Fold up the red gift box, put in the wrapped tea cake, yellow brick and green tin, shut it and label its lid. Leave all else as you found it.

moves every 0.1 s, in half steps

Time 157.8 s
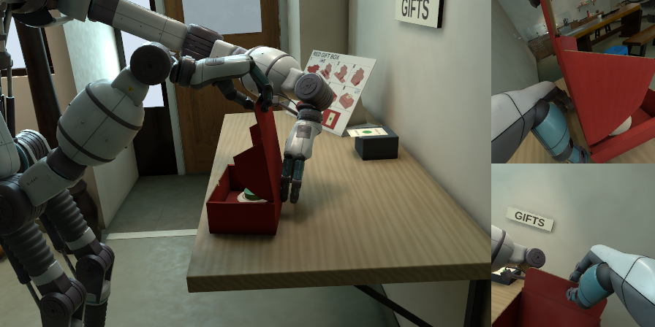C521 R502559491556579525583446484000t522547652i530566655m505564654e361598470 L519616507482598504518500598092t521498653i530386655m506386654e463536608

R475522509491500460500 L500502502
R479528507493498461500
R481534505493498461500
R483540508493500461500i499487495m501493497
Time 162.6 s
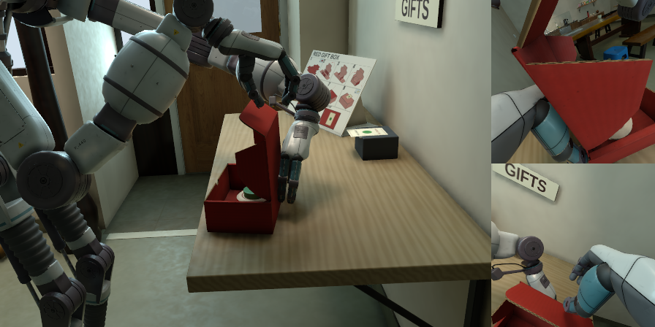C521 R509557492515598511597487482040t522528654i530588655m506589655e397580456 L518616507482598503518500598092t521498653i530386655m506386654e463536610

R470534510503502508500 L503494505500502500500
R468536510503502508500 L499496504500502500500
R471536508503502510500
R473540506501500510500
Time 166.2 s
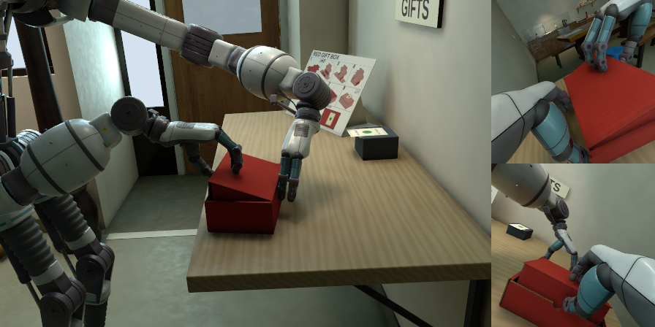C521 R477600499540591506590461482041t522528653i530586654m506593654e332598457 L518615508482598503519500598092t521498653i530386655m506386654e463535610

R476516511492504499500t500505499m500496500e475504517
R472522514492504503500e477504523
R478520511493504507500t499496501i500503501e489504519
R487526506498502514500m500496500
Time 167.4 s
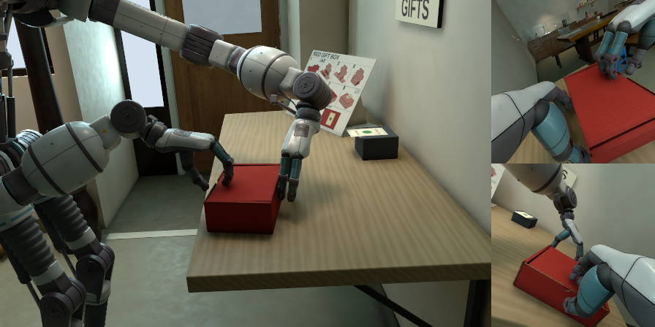C521 R472608501532595500593468482040t521527653i530588655m506587654e330599461 L518615508482598503519500598092t521498653i530386655m506386654e463536610

hold
R500506502
R500512502502500502500 L500502500
R500512502m500501500
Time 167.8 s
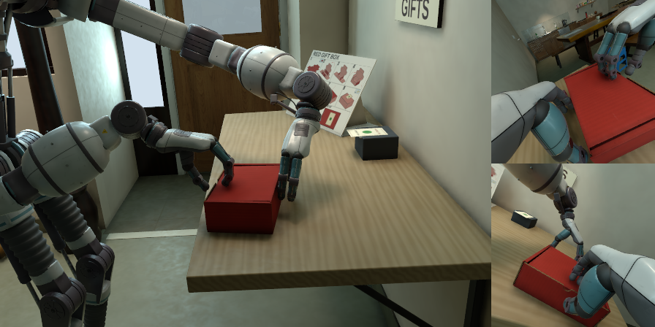C521 R472608501532595501593468482040t521527653i530588655m506587654e330599461 L518615508482598503520500598092t521498653i530386655m506386654e463535610

R500512502 L500504500
Rm500500501 Li499500500
hold
R502506502m500499502 L504496501
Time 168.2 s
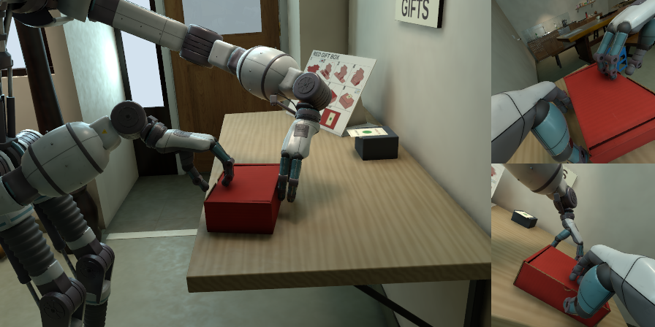C521 R471608501532595500593468482041t521528653i530588655m506589653e330599461 L518616508482598503520500598092t521498653i529386655m506386654e463536610

R498482500502498502500 L516476500500494500500
R498458498501494504500 L528452502500486500500
R506456487497482504500 L529428508500474500500
R513472480495470507500t500502500i500498500m500498500 L522420515500464500500t500496500i500502500m500502500e503462563
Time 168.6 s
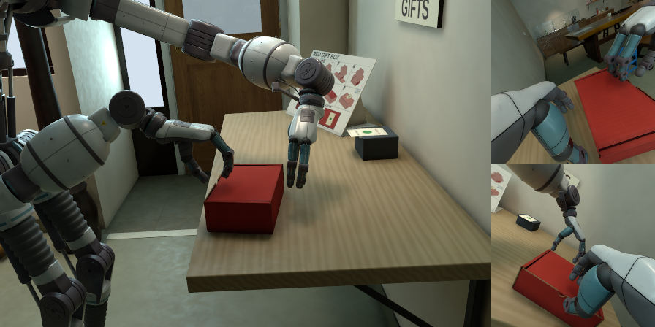C521 R472602500530595502595470490040t521527653i530588655m506588655e333598457 L523605509481598501507500600092t521498653i529386655m506386654e464532613

R518490472493464509500t500503499i500497499m500498499 L515434522498460498500m500501500e497466576
R520490471495462509500t501508499i500495499m500497499 L513448524499460496500t500489501i500506501m500503500
R521494469495462509500t501500500i500499500m500499500 L512472528497460494500t500499500i500502500m500503500
R521492469495462507500t500502500i500498500m500499500 L512486530497460492500t500499500m500502500
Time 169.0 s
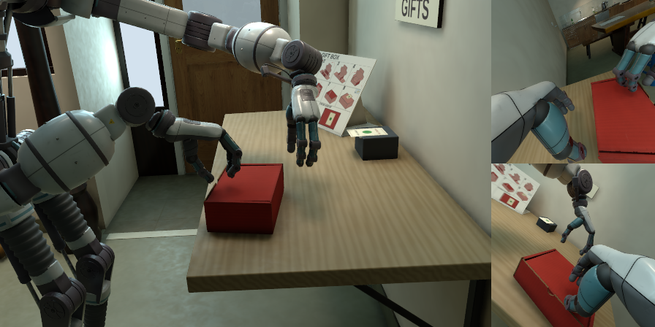C521 R476600494524597504596476516033t522532653i530585654m506585655e343589436 L526596513485599496478501598082t522492653i529390655m506389654e463526628

R520492471493462507500t499498500i500502500m500501500 L510492532497460492500t500499500i501503500m500504500
R520490471493462509500t499500500i500499500m500498500 L510488530497460490500i500501500m500501500
R520490471495462509500m500499500 L510490530497462490500t500488500i500507500m500504500
R520492471495462509500t501507499i500495499m500497499 L508492527497462490500t500498500i500502500
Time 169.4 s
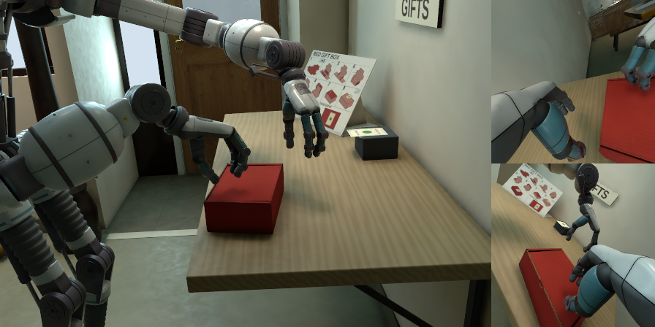C521 R480597489518598505589482542032t521532653i530584654m506584654e353577419 L529593519494599492452504588072t522485653i530395655m506392654e459523640

R520492471495462509500t500501500i500499500m500499500 L510492528497460490500t500498500i500504500m500505500e484490544
R522490471495462509500t501505500i500498500m500498500 L510492530497460490500i500504500m500505500
R522490471495462509500t500498501i500502501m500501501 L510492530499460492500t500499500i500501500m500501500
R520492471493462509500i500500501m500499500 L508492527499460492500t500490500i500506500m500502500
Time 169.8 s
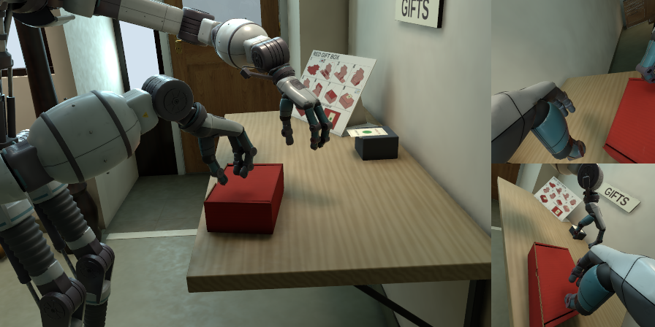C521 R484595483511599504575489565028t522535653i530582654m506583655e364565408 L531592525503599490430509570068t522485653i530397655m506396654e456523648

R520492471493462509500t500499500 L510492528499460490500t500498500i500502500m500503500
R520492471495462509500t500506499i500496499m500497499 L510490528499460490500t500497500i500505500m500505500
R522490473495462509500t500502500i500498499m500499500 L510492528499460490500m500505500
R522490473493462507500t500505499i500496499m500499500 L510492528499460490500t500495500i500504500m500501500
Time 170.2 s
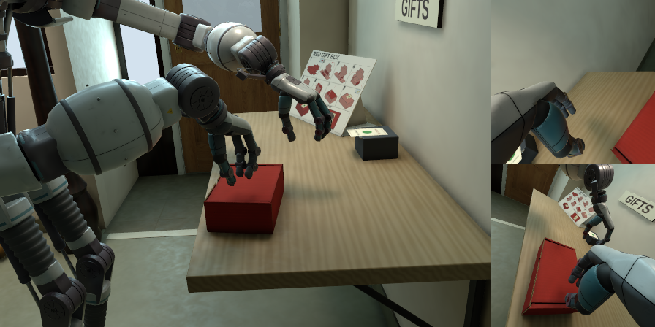C521 R488593477505600502556495583023t522537653i530580654m506581654e374558404 L534589531512599491414515548058t522481653i530403655m506402654e452528652

R522490473493462509500t500498501i500501501 L510494528499460490500t501483497i500511498m500504499
R520492474493464509500t500499501i500501501 L510494528501460490500t500499500i500503500m500503500e490524497
R522488473493464509500t500499500i500501500 L512492528501460490500t499501500i500503500m500505500e495520491
R520492474493466509500i500499500m500499500 L512492528500462488500t499503501m500504501e495522489
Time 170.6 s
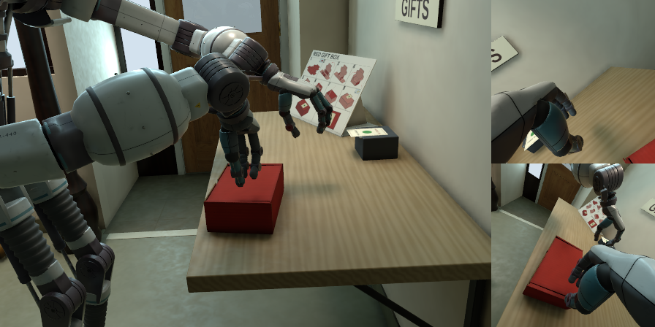C521 R491591472501600498532502595023t522537653i530580655m506580654e385552405 L536587537521598494405522522048t521475653i530409654m506406654e449533652

R514492484495478505500 L517492541500464484500m500504500e488522498
L522494558499468478500t501494500i500504500m500502500e480520511
Rt500500501 L529492579500478470500t501483497i500512498m500505499e469514536
L533496594499488464500t500499500i500501500m500503500e456510554
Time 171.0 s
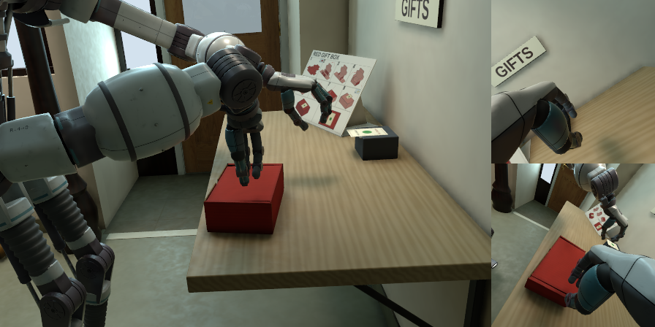C521 R492591470499600497526503596023t522537653i530579655m506580654e389550406 L542585550539592498408539504031t522465652i530417653m506411654e445537655

L540498605500494460500t499500500i500500501m500501500e449506564
L542498607500498458500t500493498i500505499m500504499e445504563
L542502607500500458500t500502501i500500501m500501500e446506557
L542504605500500460500t500502501i500500501m500504500e447510549
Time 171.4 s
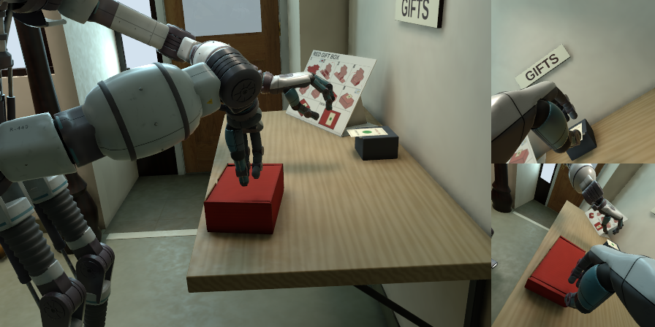C521 R492591470499600497526503596022t522537654i530579655m506580654e389550406 L550584568561580498420561502028t522464652i530418654m506413654e434537667

L542500605500500460500t500497500i500503500m500501500e452512540
L541500599500500460500t501483496i500513497m500505499e459514531
L525504566500500474500t500502501i500499500m500501501
hold
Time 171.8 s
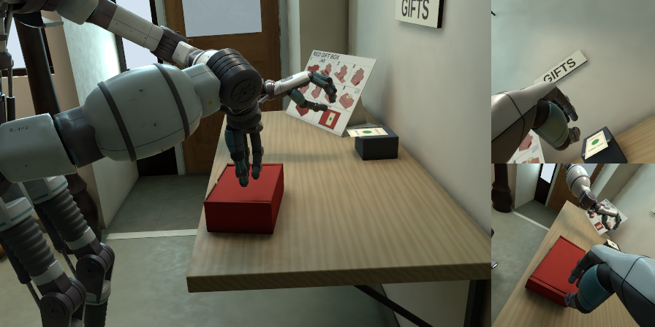C521 R492591471499600497526504596022t522537654i530579655m506580654e389551406 L558583586578562497438578502022t522461652i530421654m506416654e427539674

L505498505
hold
Lt500501500
hold
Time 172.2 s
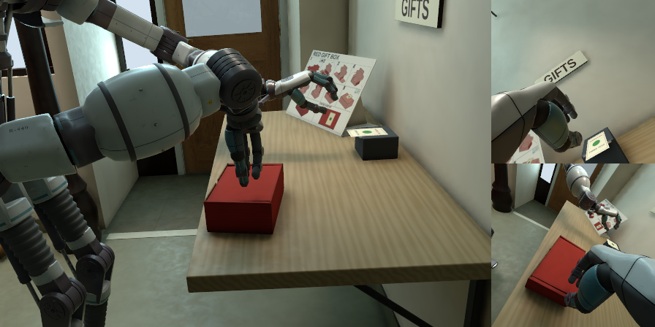C521 R492591470499600497526503596022t522537654i530579655m506580654e389551406 L558583587579562497438579502031t521468654i530416655m506416655e426540674

hold
R500500502 L502502502
hold
hold
hold
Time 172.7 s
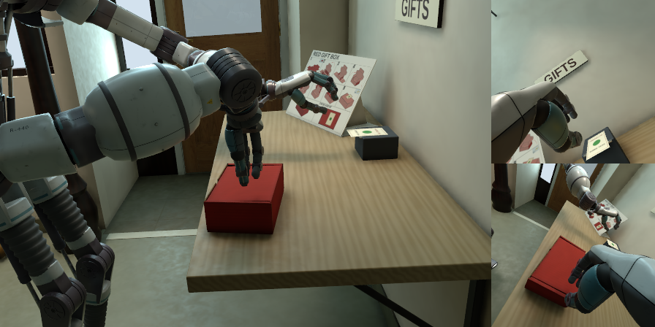C521 R492591470499600497526504596022t522537654i530579655m506580654e389551406 L559583587579562498438579502032t521468653i530416655m506416655e426540674

L506540501501500490500
L514582502501500482500e496554459
L516612498499500480500e498568443
L522598499499500478500e505560438
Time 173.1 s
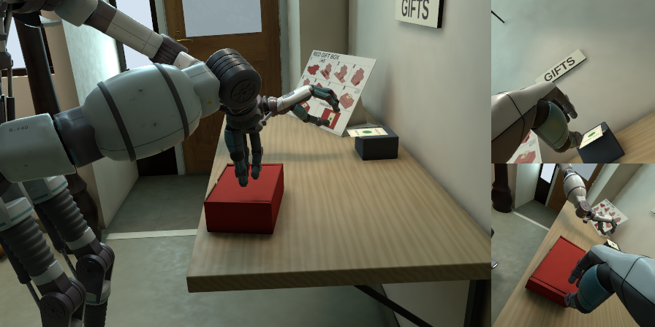C521 R492591471499600497526504596022t522537654i530579655m506580654e389551406 L561595587584554498446584501032t521468653i530416655m506416655e426548667

L529584498500500484500
L536562499499500490500
L545532498501500494500
L545520498500500498500
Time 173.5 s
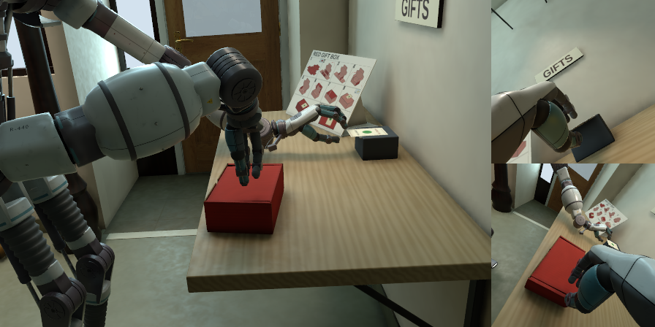C521 R492590470499600496526504596022t522537654i530579655m506580654e389550406 L569608587588546497454589502032t521468653i530416655m506416655e429556655

L543508498
L535504499
L520500499
L508498501
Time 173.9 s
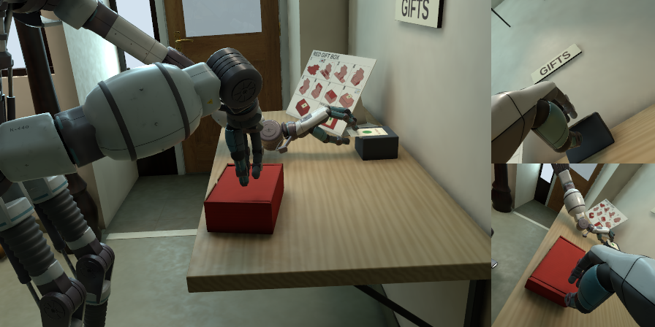C521 R492591470499600497526504596022t522537654i530579655m506580654e389550406 L576609586589546497454589502032t521468653i530416655m506416655e433556650

hold
Lt500497500i500503500m500503500
Lt500494500i500506500m500506500
Li500506500
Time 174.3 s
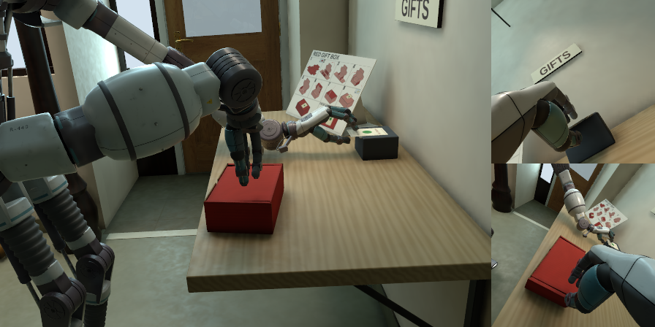C521 R492591471499600497526504596022t522537654i530579655m506580654e389550406 L576609587588547497454589502026t521465653i530419655m506419655e433556650

Lt500495500i500506500m500506500
Lt500495500i500506500m500506500
Lt500495500i500506500m500506500
Lt500495500i500506500m500506500
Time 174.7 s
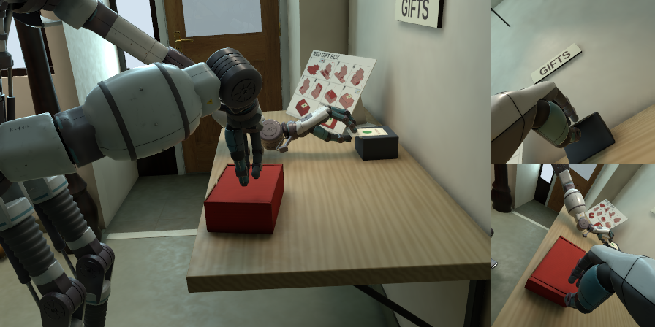C521 R492591470499600497526504596022t522537654i530579655m506580654e389550406 L576609587588547497454589502012t522459654i530427655m506426655e433556650

Lt500495500i500506500m500506500
Lt500495500i500502500m500503500
Lt500495500m500500499
Lt500495500i500500499
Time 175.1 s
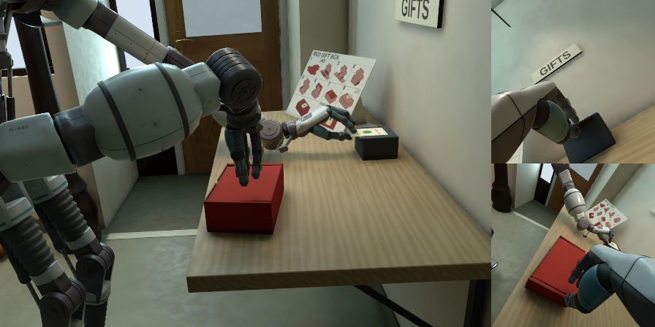C521 R492591470499600497526504596022t522537654i530579655m506580654e389550406 L576609587589546497454589502003t522453654i530429656m506429655e433556650

Lt500497499i500506499m500504499
Lt500493497i500510497m500506498
Lt501488495i500513496m500508497
Lt501486495
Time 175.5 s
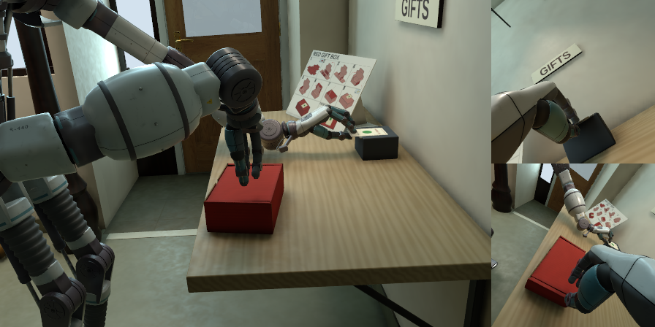C521 R492591470499600497526504596022t522537654i530579655m506580654e389550406 L576609587589546497454589502001t522452653i530431655m506430655e433556650

L500502500
L498492500500500500500
L494478499501500496500
L486462498501500492500e497488522
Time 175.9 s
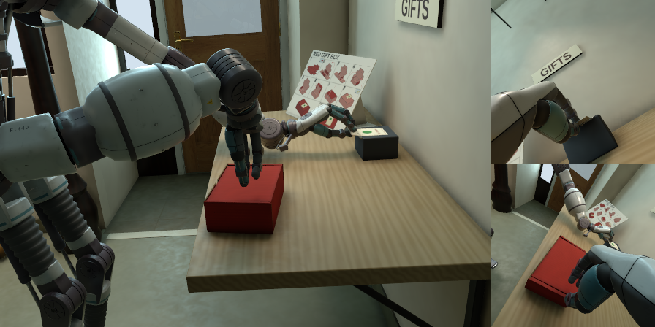C521 R492591471499600497526504596022t522537654i530579655m506580654e389550406 L576607587589545497455589502000t522449652i530432655m505432654e433556651

L478450499499500490500i499510496
L473440502498500486500
L469440502498500484500
L460440500499500480500
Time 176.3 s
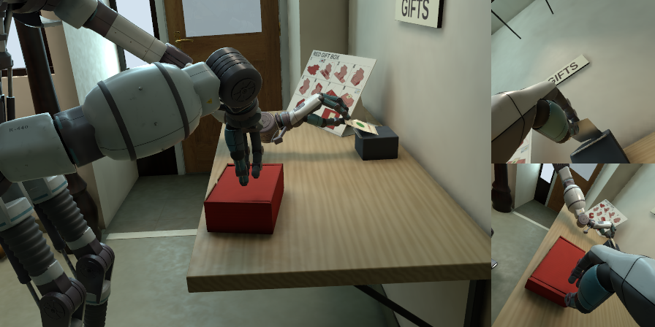C521 R492590470499600497526503596022t522537654i530579655m506580654e389550406 L570596587593537497463593501000t522449652i530434654m505433654e430554657

L455438502499500478500
L467460502
L488484500
L500498500500500498500
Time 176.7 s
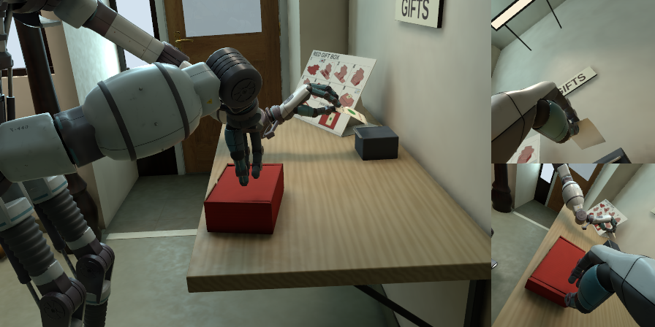C521 R492590471499600497526503596022t522537654i530579655m506580654e389550406 L564586587596528497472596501000t522449652i530434654m505433654e427553661

Lt501493498i500505499m501502500
L497502495i500505498
L468500469500502498500m500503499e496502501
L438500441500504500500e488508502
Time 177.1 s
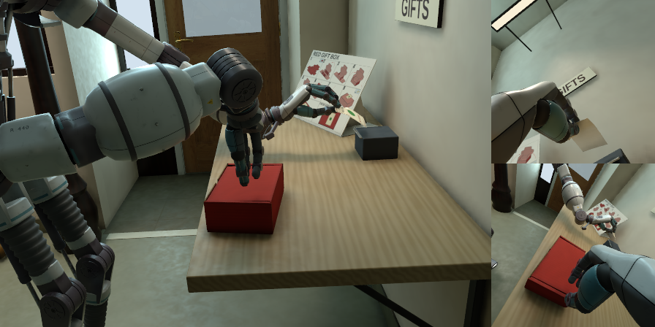C521 R493591471499600497526504596022t522537654i530579655m506580654e389550406 L562587585596527497473596501000t522449653i530434654m506433655e427553661

L420502424500506500500t501492497e482516501
L418502422t501491497i499507498e482520498
L418504422500504500500t501490496i499508497m501504498
L420500422500504500500t501489496
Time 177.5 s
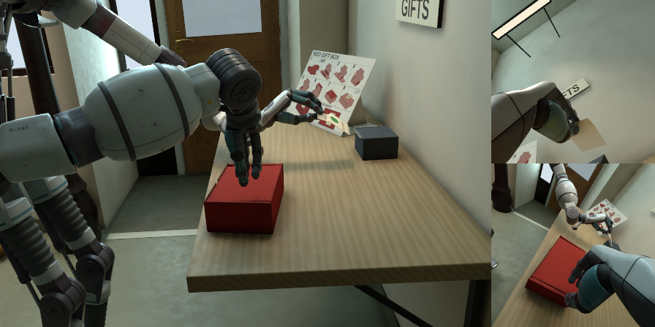C521 R492591470499600497526503596022t522537654i530579655m506580654e389551406 L546587569596528494473596502000t522449652i530434654m506433654e423557661

L420500424500506498500
L418502422500506498500e486524484
L418502422500506500500e489524480
L420500422e489526478
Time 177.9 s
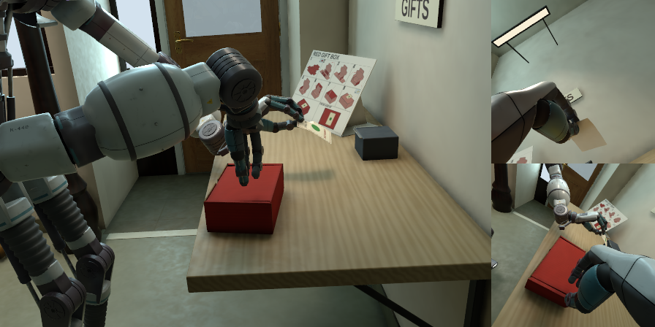C521 R492591471499600497526504596022t522537654i530579655m506580654e389550406 L529586553596527491473596503000t522449652i530435654m506433654e420562658

L420502424500504500500e485530474
L418504422500506500500t501490497i500506498e486532470
L420498424500506498500t501492497e486532468
L418504422500506500500t501493498i500505499m500503499e485534464
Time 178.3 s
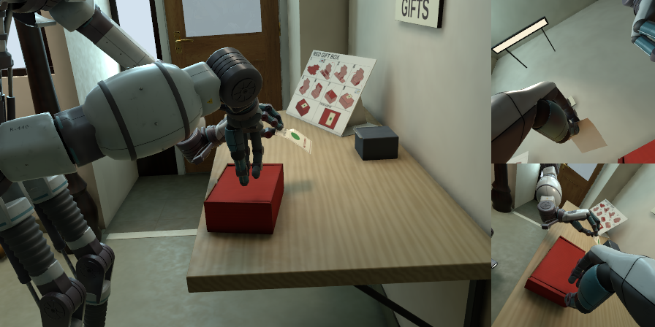C521 R492590470499600497526504596022t522537654i530579655m506580654e389550406 L512587537595527488473596504000t522449652i530434654m506433654e417568652

L420502424i499506498e485536462
L422498420500504500500i499505498e488534456
L423504417500506500500e487536450
L429502413e488536444
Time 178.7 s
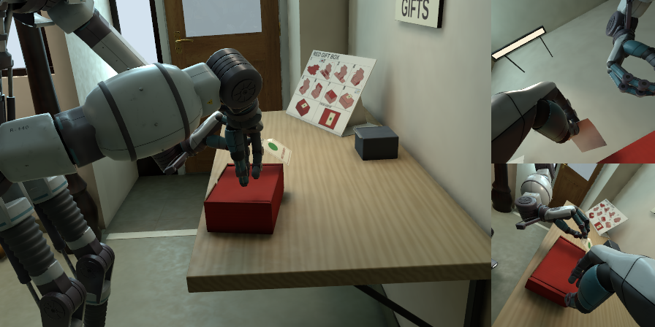C521 R492591471499600497526504596022t522537654i530579655m506580654e389550406 L496587521595527485473596505000t522450653i530434654m506433654e415576643

L436502412500506500500e488534438
L439504413e489534434
L453512419500504500500e491530434
L465522431e492526440
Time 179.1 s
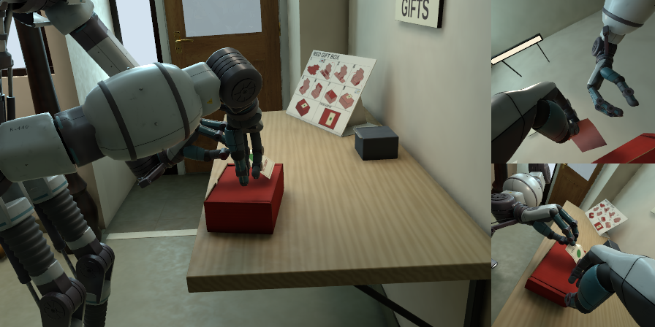C521 R492591470499600497526504596022t522537654i530579655m506580654e389550406 L484588503595527482473596505000t522450653i530434654m506433654e412583629

L483514459
L494506485500502500500
L500500500m500503498
hold
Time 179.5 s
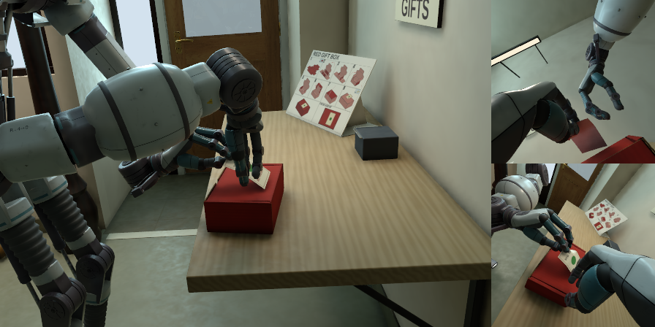C521 R492591470499600497526504596022t522537654i530579655m506580654e389550406 L482590498594527481474596506000t522450653i530434654m506433654e412585625

hold
hold
L500500498
L499500496
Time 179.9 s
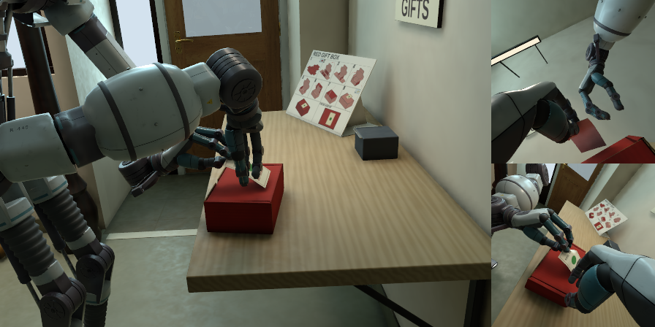C521 R492591470499600497526504596022t522537654i530579655m506580654e389550406 L482590498594527481473596506000t522450653i530434655m506433654e412585625

hold
hold
hold
L499514504500504500500
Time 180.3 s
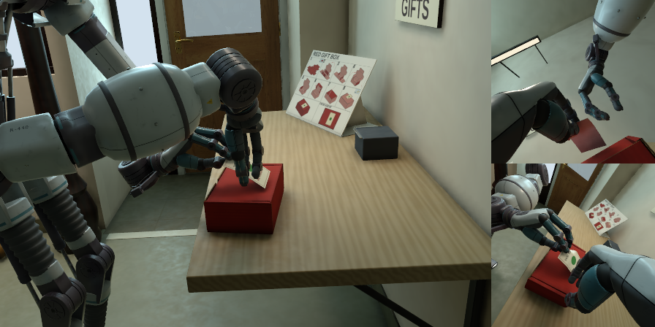C521 R492591470499600497526504596022t522537654i530579655m506580654e389550406 L481590497594527481473596506000t522450653i530434655m506433654e412585624

R501502506 L499526508500508500500
R508510542 L497532508500508500500
R515518579 L495528503
R518522601 L494530503
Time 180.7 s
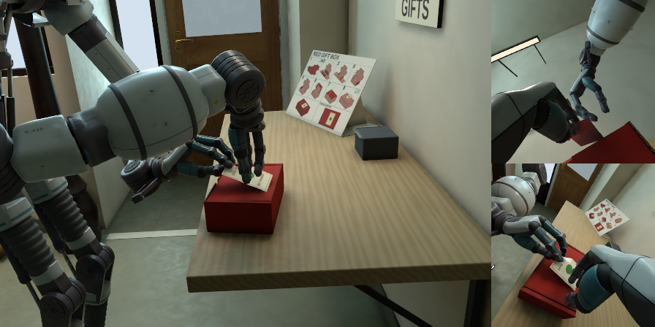C521 R494593481499600497526504596022t522537654i530579655m506580654e392553410 L480596498594527477474596507000t522450653i530434655m506433654e411584626

R518526600 L495530503
R511536578 L494530503
R503548551 L492526501
R497548522 L494518499e501500496
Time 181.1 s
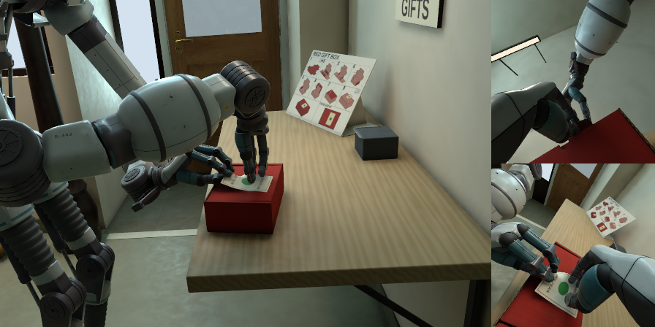C521 R496601495498600496526504596022t522537654i530579655m506580654e398558419 L479601499594527477474596507000t522449652i530434655m506433654e409586626

R497540506
R500534498 Li500507497
R500540498 Lt501491497i500509497
R499538496i500504501 Lt501490496i500510496m501505498
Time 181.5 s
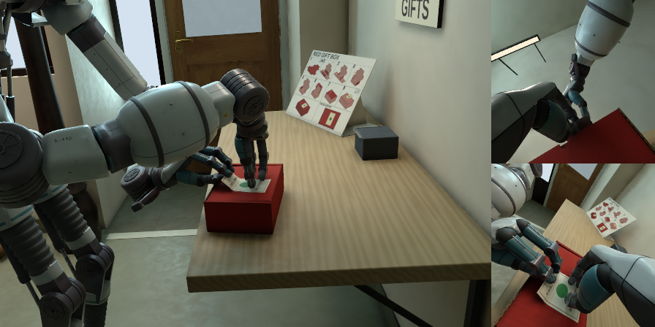C521 R496604496499600498526502596020t522536654i530574653m506579654e397559421 L479601499593528477473596507000t522449653i530433655m506433654e410585625

Ri500506502
Ri500507503m500500501 Li499510496
Ri500508503
Rt500501499i499510503
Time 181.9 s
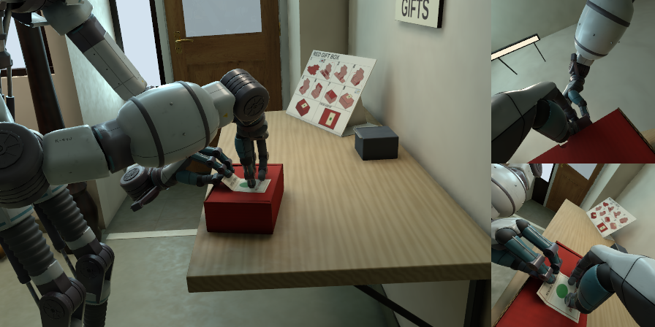C521 R496604496499600498526502596020t521536654i530574653m506579654e397559421 L479602499593528477472596507000t522448652i530433655m506433655e410585625

R499536492i499511503m500501501 Lt501493497i500508497m500504498
Rt500501499i500512503 L500500498t500498499i500503499m500501499
Ri500513504 L500498498t500501500i500499500m500499500
Ri500514504m500502501 L500496498
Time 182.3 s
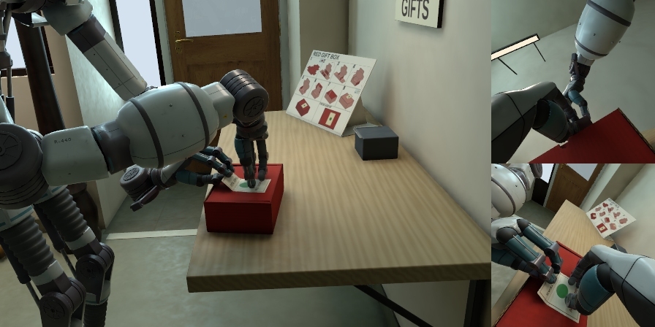C521 R496604496499600499526501596020t521536653i530574653m506579654e397560421 L479601499593528477472596507000t522449653i530431655m506431655e410585626

Ri500515504 L500494498t500501500
Ri500516504m500502502 L500494498t500501500i500499500m500499500
Ri500511503m500502501 L498494498t500502500i500497500m500497500
Rt500504500i500504502m500500501 L494494499t500506500i500493500m500494500
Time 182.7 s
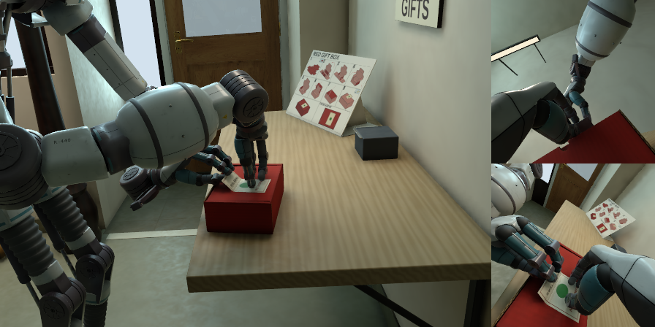C521 R496604496499600499526501597020t521536653i530575653m506579654e397560421 L479600499593527477473596507005t521454654i530429655m506429655e410585626

Rt501507499i500500501m500499500 L488494500t500508499m500494500
Rt501509498i500499500m500498500 L484496502t500507499
Rt501508498m500498500 L477500503
Rt500503500i500502501 L469504504
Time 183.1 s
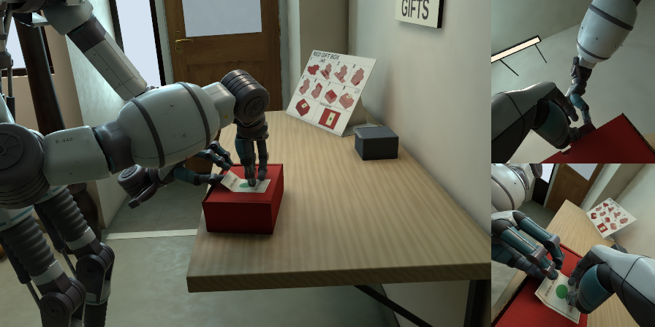C521 R496604496499600498526502597013t522541652i530573652m506577653e397560421 L478599499594527477473596506017t522461654i530424655m506424655e409585626

Rt500500501i500503501m500501501 L463504505t499502498
Rt499498501i500505502 L459504506
L459502506t499501498
Rt496495501i500506502m500503502 L457504506
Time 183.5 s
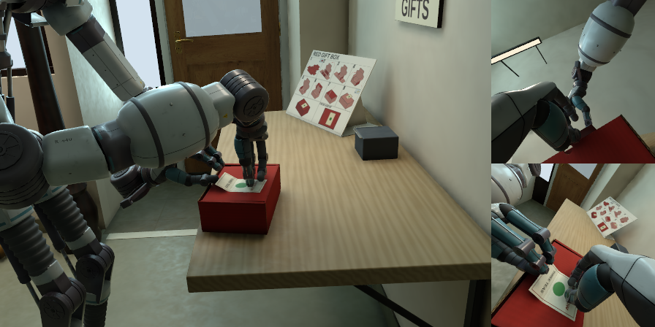C521 R496604496499600498527503596009t526544652i530571652m506575652e397560421 L471600500593528477473596507017t521462652i530424655m506424655e407586628

Ri500507502 L465502507t499500500
Rm500504502 L490496503t500498501
Rt496494502
hold
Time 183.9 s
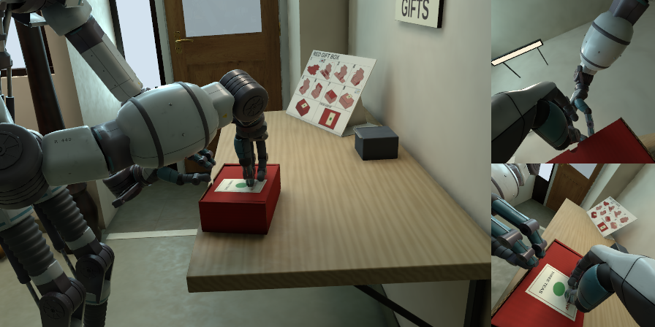C521 R496604496499600497527503596009t526544652i530571652m506575652e397560421 L467599501594527477474596507016t521460653i530424655m506424655e404587629

Ri500507503 Lt500499501
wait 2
L506506499
L508508497e508498497
hold
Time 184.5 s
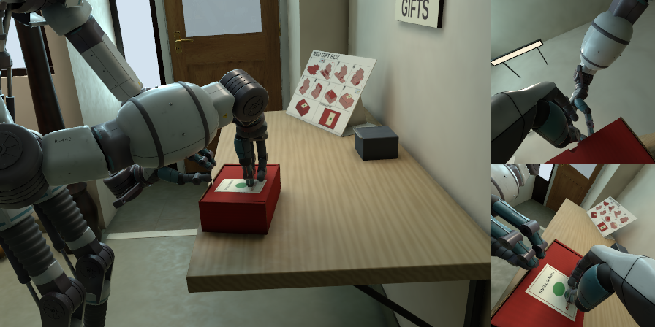C521 R496604496499600497527503596009t526544652i530571652m506576652e397560421 L468599501594527477474596507015t521460654i530424655m506424655e405587629

hold
hold
R501530494 L503500506
R501512494 L509486540
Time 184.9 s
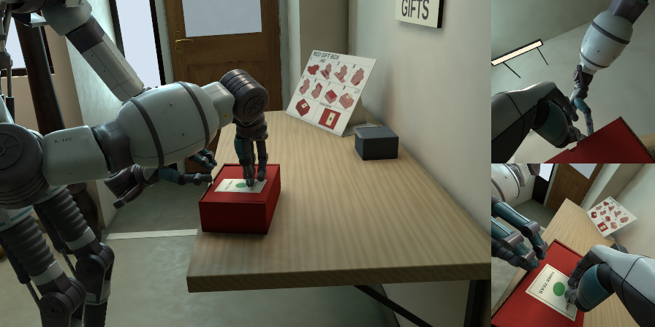C521 R496604496499600497527503596009t526544652i530571652m506576652e397560421 L468599501594527477474596507015t521460654i530424655m506424655e405586629

R499494494 L517468579
R480484497498502500500i500507502 L524456602e506452600
R457480504t499498500 L525456607e510444600
R432490509500502500500t499498500 L528462605e507440594
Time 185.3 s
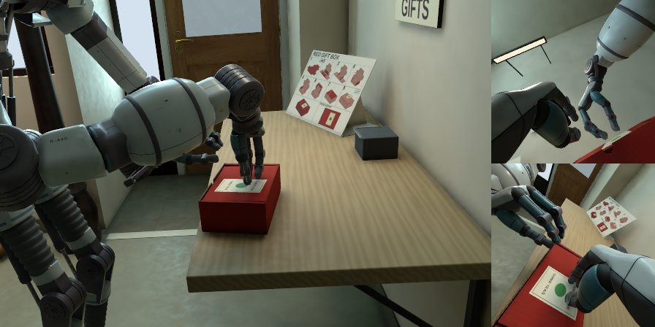C521 R492601496499600496527504596020t522538653i530579655m506579654e395559418 L472591520593527477474596507015t521459654i530424655m506424655e407578648

R424504512 L532468601e501440591
R438512512t500499500 L540466601e502436585
R458524508 L542470601e501432583
R479530507 L544470603e497430580
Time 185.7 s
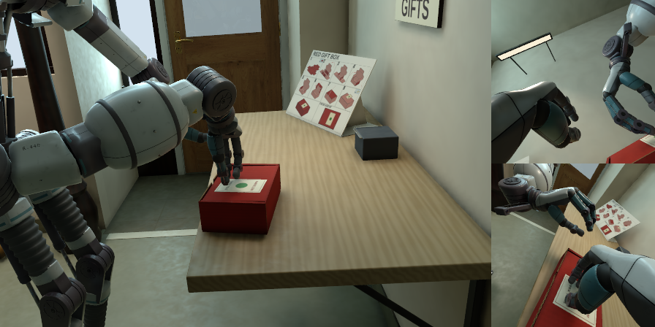C521 R480602498499600496528504596022t521537653i530579655m506579654e386561414 L480584540593527477474596507015t521459654i530424655m506424655e407564666

R492526503 L541472597e496432572
R504502499 L526484562
R519480493
R548478487i500501500 L500502498
